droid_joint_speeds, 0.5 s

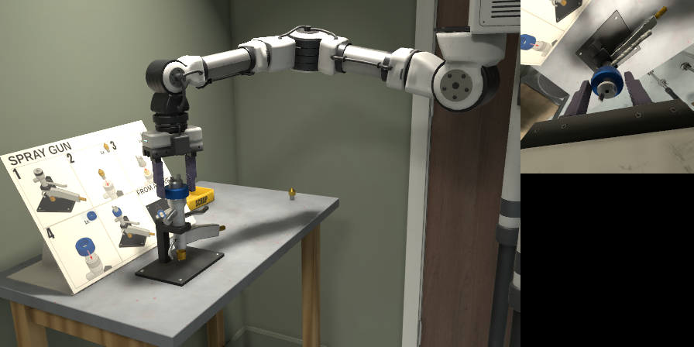R joints 20 101 -98 84 -78 84 98, 781 216 977, 0 1 -100, -59 -81 0, 57. Torso joints 688. Base. Camera 273 1129 1284, 32 -91 -26, -94 -33 -3

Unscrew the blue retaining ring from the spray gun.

[0.00, 0.00, 0.00, 0.00, 0.00, 0.00, 0.00, 0.69, 0.000, 0.000, 0.000, 0.000]
